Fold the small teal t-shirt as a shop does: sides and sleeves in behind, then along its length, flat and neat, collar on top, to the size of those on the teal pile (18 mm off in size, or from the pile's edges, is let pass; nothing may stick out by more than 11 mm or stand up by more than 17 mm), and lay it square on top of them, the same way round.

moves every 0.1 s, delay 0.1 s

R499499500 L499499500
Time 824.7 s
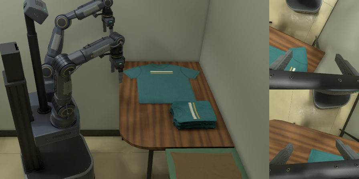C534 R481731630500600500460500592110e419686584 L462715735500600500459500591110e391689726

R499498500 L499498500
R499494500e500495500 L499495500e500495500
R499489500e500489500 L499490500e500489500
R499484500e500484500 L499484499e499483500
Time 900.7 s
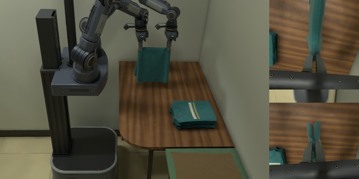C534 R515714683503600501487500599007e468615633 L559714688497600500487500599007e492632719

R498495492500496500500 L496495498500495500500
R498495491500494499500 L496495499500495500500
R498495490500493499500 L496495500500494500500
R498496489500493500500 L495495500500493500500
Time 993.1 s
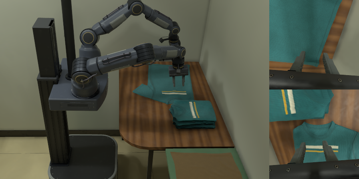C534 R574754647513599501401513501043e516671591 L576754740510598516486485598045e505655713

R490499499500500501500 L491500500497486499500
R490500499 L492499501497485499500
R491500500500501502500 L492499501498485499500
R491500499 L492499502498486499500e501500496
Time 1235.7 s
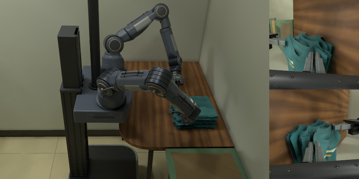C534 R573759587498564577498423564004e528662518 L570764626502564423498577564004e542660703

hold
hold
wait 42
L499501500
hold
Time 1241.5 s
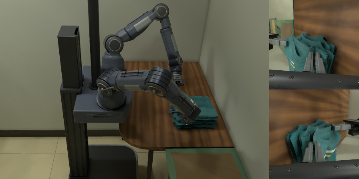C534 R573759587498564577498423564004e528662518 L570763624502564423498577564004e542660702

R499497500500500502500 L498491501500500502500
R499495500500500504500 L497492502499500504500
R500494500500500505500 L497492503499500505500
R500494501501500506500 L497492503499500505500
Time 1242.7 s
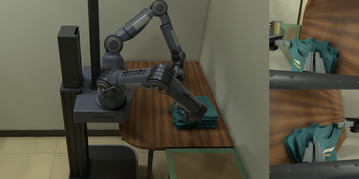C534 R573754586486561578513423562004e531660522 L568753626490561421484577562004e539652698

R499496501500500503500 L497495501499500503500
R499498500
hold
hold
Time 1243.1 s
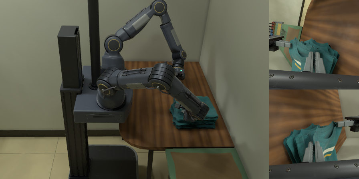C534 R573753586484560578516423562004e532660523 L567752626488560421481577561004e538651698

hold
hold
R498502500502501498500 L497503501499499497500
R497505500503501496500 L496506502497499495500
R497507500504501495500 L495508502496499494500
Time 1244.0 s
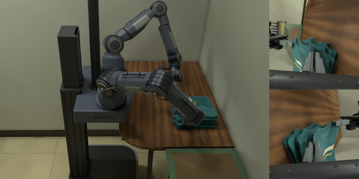C534 R572757586491555583509417556004e530665518 L566756627496556417489582556004e539657705

R498505500503500496500 L497506501497500496500
R498505500503500496500 L498506501497500496500
R498505500503500496500 L498506501497500496500
R498505500503500496500 L497506501497500496500
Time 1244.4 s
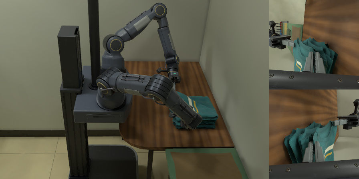C534 R572759586495552585504415552004e529669515 L565759628499552415494585552004e539662710

R498504500503500497500 L498505501497499496500
R498504500503501497500 L498504501497499496500
R499503500503501497500 L498504501497500497500
R499502500502500498500
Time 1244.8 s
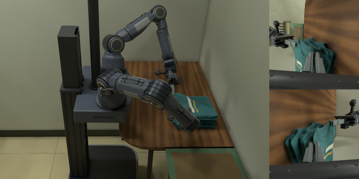C534 R571762586498548588501412548004e528673512 L564761628502548412498588548004e539667715

R499500500501500499500
R499499500
R499499500
L499500501
hold
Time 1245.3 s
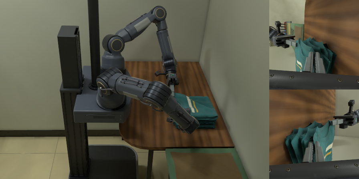C534 R571762586498547588499412547004e527674511 L564762628502547412499588547004e540669716

hold
L499500501
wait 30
L499499499
L499499498
R499499501500499500500 L499500498500500499500
L499500498
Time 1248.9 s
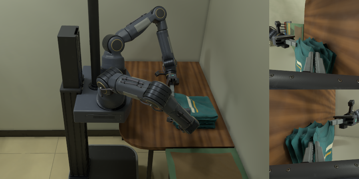C534 R571762586498547588499412547004e527674511 L564762627502547412499588547004e540669716

L499499498
L499499498
hold
R499499501500500499508 L499499499500500500508
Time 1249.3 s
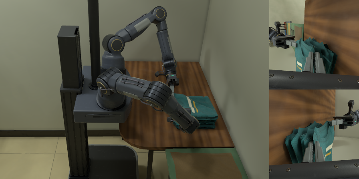C534 R571762586497547588499412547004e528674511 L564762626503547412499588547004e540670716

R499498502 L499498499
R499496502500500500518 L499496498500500500518
R499494503 L500494498
R499494503500500500509 L500494498500500500526
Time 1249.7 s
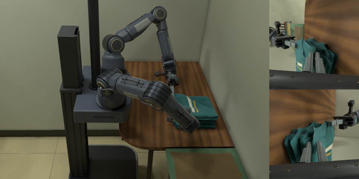C534 R571761587498547588499412547021e528674511 L564762626502547412499588547004e540669716

R499495503 L499494498
R499495502 L499495498
hold
hold
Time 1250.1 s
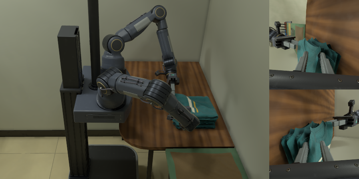C534 R571759588498547588499412547030e527672512 L564759625502547412499588547030e540667715

R499499500498500500500 L499499501501500500500
R499499498496500500500 L499499503504500500500
R499499496494500499500 L499499504506500500500
R500499495493500499500 L498500505507500500500
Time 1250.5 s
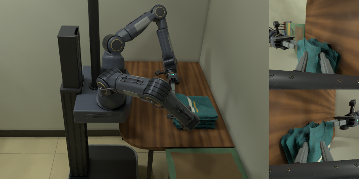C534 R571759588497549587499413549030e527670512 L564759625502549413499587549030e539666714

R500499495492500499500 L498500506508500501500
R500500494491500500500 L498499508509500501500
R499500492490500500500 L499500509510500500500
R499499491490500499500 L499499510510500500500
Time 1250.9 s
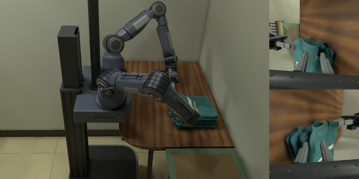C534 R572759585498559581498419559030e527665515 L564759628502559419498581559030e538659710

R500497489490500499500 L498498511510500500500
R500496488488500499500 L498497512512500501500
R501493490487500499500 L498494511513500501500
R501491492486500499500 L499491509514500501500
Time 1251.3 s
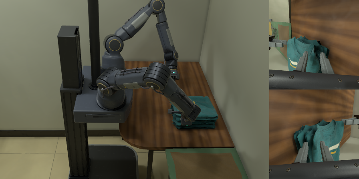C534 R572758581498571571498429571030e526656520 L564759632502571429499571571030e535650703

R501488492485500499500 L500488508515500501500
R501486494485500499500 L500487507515500501500
R501486496486500499500 L501486505514500501500
R501485498486500499494 L501485503514500501494
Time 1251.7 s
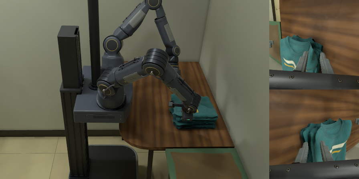C534 R572754577499584555498445584030e524645530 L564754636502584445498555584030e529638689

R501485499488500499500 L502484502512500500500
R501484500490499499486 L503483501510500500486
R502483500491499500500 L504483501509500501500
R502481501491500500484 L504482500509500501487
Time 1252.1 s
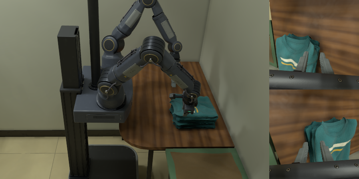C534 R573748576499592540497460592025e521637538 L565748636502592460498540592022e521630676

R502480501491500499500 L505481500509500501500
R502480501491500499492 L505480500509500500492e487493476
R503479501491500499500 L506479500509500500500
R503479501491500500500 L507479500509500501500
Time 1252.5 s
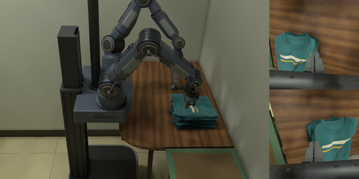C534 R574740577499596527497473596000e518632545 L568740636501596473498527596000e515627667

R503478502491500500500 L508478500509500501500
R503476503491500499500 L509476499509500500500
R503476503491500499500 L509476499509500500500
R504475503491500499500 L510475499509500501500
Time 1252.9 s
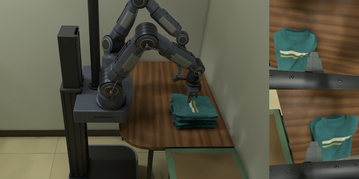C534 R576731577499599515497485599000e514628550 L572731636501599486497514599000e510625660

R505474504491500499500 L511474498509500501500
R503475504492500500500 L511476498508500501500
R501483503494500500500 L506484499505501500500
L501494500
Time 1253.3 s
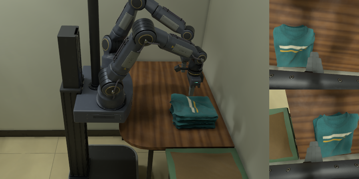C534 R578721578500600502497498600000e512626554 L576720635500600498497502600000e509626654

L499499500501500500500
hold
hold
R503500501 L503500501
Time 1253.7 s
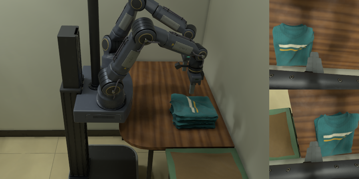C534 R578719578500600500497500600000e512626555 L577719634500600501498499600000e509626653

R508500502 L507501501
R516502504 L516502500
R522503505 L523503499
R527503506 L528504499
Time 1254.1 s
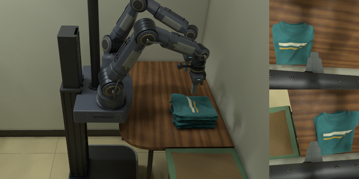C534 R582720579500600500497500600000e515627556 L580720634500600501498499600000e512627652

R529503506 L529504498
R530504507 L530503498
R530504507 L530503499499500499500
R530504507 L531504499
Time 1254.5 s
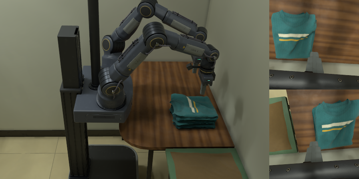C534 R594721581499600500497500600000e525632559 L593721633500600501498499600000e521634649

R530504506 L531504499
R528504506 L529504499
R526503506501500499500 L526503499
R519502505 L519503499
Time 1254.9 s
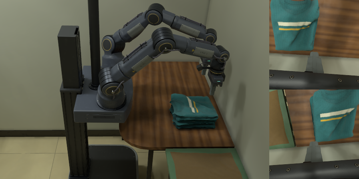C534 R607723583499600500497500600000e535640563 L606723632500600500498500600000e532644648

R511500502 L511501500
L504499500
R500499501
hold
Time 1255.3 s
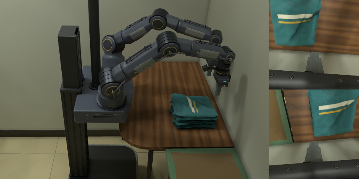C534 R613724584500600501497499600000e539644565 L612724631500600500498500600000e536649648

hold
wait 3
L499498501
hold
hold
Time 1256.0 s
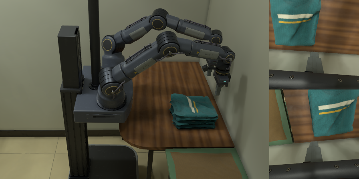C534 R613724584500600501497499600000e539644565 L612724631501600500498500600000e536649648

hold
R485504503502500499500 L498502501498500500500
R470509506505500498500 L497504502496500500500
R464511508507500497500 L496505503496500500500
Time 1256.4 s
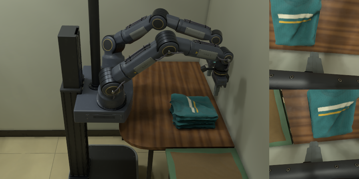C534 R610726585501600502497498600000e538643564 L612725631500600498497502600000e536649648

R465511509507500497500 L496506502496500500500
R468512510507499497500 L497508501495500500500e501501503
R470512511507499497500 L496508501495500500500
R472512511507500497500 L496508501496500499500
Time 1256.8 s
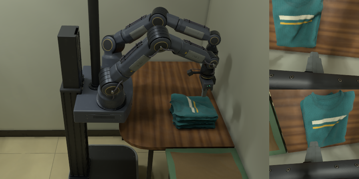C534 R596731589506599512496488599000e529635559 L611728632500600492497508600000e536648651

R473512511506500497500 L496509501496500499500
R476512512506500497500 L496510501496500500500
R478513513507499497500 L496510500496500500500
R481513514507499498500 L495511499495500500500
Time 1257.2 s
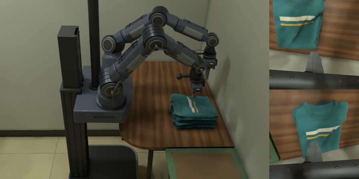C534 R586736594511597521495479598000e523632555 L610732632500599486497514599000e536647653

R482514515506499499500 L495512498495500499500
R483515518506499499500 L495514498496500500500
R483515519506499498500 L495515496496500500500
R484515520506499498500 L494517494496500500500
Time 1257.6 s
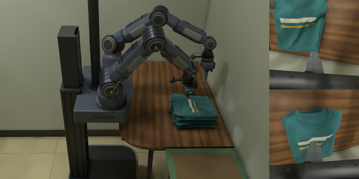C534 R579743601513594530493470595000e523633553 L608738631500598480498520598000e537647655

R485515520506499498500 L494518493495500499500
R487515519506499499500 L494517493495500499500
R488514518506499499500 L495517494496500500500
R490513517506499498500 L495516494496500500500
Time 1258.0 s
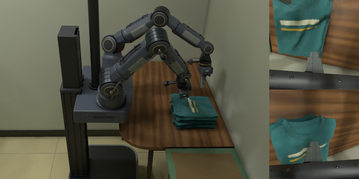C534 R574749609515591538491463592000e527635553 L606745629500596473497527596000e539649657

R493512514505499498500 L495515494496500499500
R495510512504500499500 L496512495497500499500
R496509511 L497511496498500500500
R497508510502500499500 L497510497498500500500
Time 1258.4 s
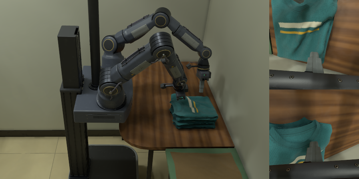C534 R572754615516588544490457590000e531640552 L605751626501595469498531595000e540651658

R498508509 L497510497
R497507507 L497510496499500500500
R497507507501499500500 L497510496499500500500
R498506506 L498508497
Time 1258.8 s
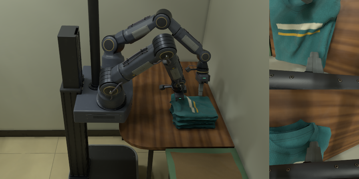C534 R571758618517587545489456589000e535642554 L604756625500594467498533594000e542653658

R499505504501500499500 L498507498499500500500
R499502502501500499500
L499501500
hold
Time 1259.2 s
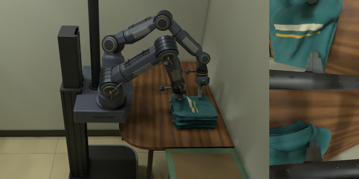C534 R571760620517586547488454588000e537644554 L603758624500594466497534594000e543654658

hold
R499500501
hold
R499501500
R499502500
R499502500
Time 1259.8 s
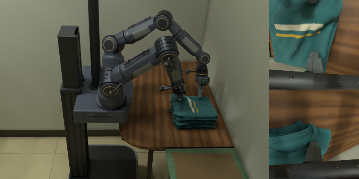C534 R571760620517586547488454588000e537645554 L603758624500594466498534594000e543654658

R499502501
R499502500
R499502500
R499501500
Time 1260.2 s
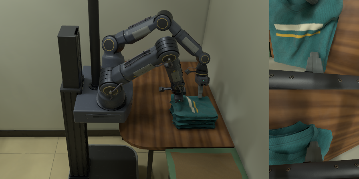C534 R571761620517586547488454588000e538646554 L603758624500594466498534594000e543654658

R499501501
R499502500
R499502500
R500502500
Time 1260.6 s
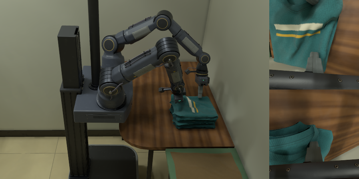C534 R571762620517586547488454588000e539646554 L603758624500594466498534594000e543654658

hold
R499502500
hold
R499502500
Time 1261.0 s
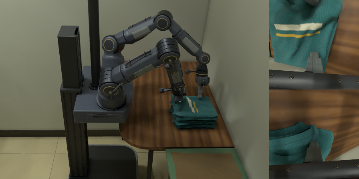C534 R571763620517586547488454588000e539647554 L603758624500594466498534594000e543654658

R499502501
R499502501
hold
R499500500
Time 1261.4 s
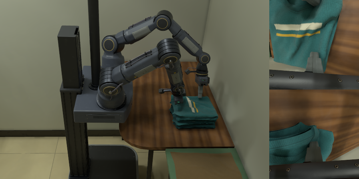C534 R571764620517586547488454588000e540648555 L603758624500594466498534594000e543654658

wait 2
R499500500
R499501500
L499500500
R499501500 L499501500
hold
R499502500
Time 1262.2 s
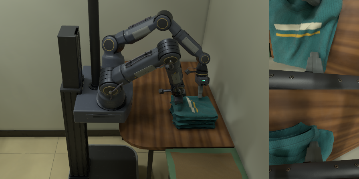C534 R571764620517586547488454588000e540648554 L603759624500594466498534594000e543655658

L499500500
L499501500
hold
L499501501
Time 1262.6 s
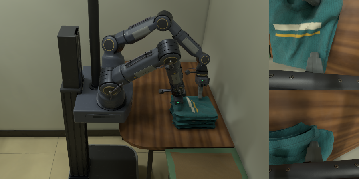C534 R571764620518586547488454588000e540648554 L603759624500594466498534594000e543655658

hold
L499501500
hold
L499500500
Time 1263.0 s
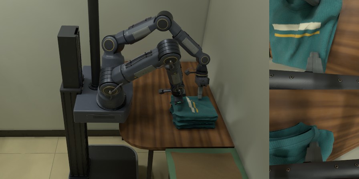C534 R571764620517586547488454588000e540648554 L603760624500594466498534594000e544655658

L499500501
L499501501
hold
L499501500
hold
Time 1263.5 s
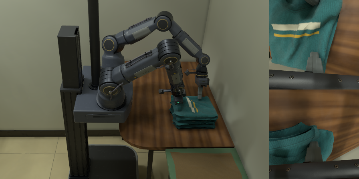C534 R571765620517586547488454588000e540648554 L603761624500594466498534594000e544656658

hold
L499500500
hold
hold
hold
